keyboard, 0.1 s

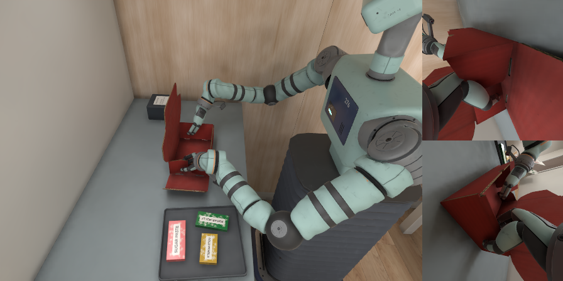R -71 676 838, -45 88 12, -21 2 -98, 19, tips 12 24 103, 18 54 103, 4 57 103. L -97 699 639, -76 65 -2, -5 -8 -100, 0, tips 14 -35 101, 17 -46 103, 3 -46 102. Base. Camera 720, 1 66 75, 100 -2 0

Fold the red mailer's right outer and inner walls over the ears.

R> f2 w1 k1 q1 j3 x19
